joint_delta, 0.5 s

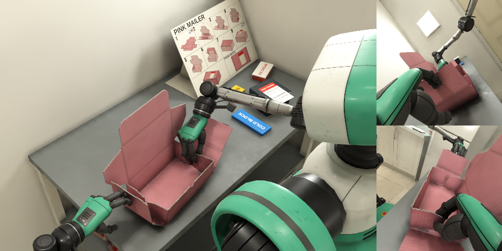R joints 51 18 -45 49 91 -88 -75, 487 -85 56, -27 12 -95, -6 99 14, 0, tips 16 43 122, 22 54 124, 5 54 124, -10 43 56, -22 42 50. L joints 12 46 -13 79 126 -76 -92, 432 238 109, 12 -64 -76, -17 74 -65, 60, tips 15 -9 125, 23 -84 126, 6 -84 126, -10 -40 66, -21 -39 59. Torso joints 379. Base. Camera -145 510 983, 55 -49 -67, -66 -75 0

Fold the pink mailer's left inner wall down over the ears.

R507488495468498494493500t498519491i498489495m500491496r500500500l500500501 L544441428557441598562499t500499500i500500500m500500500r500500499l500500500 T499 B500500500
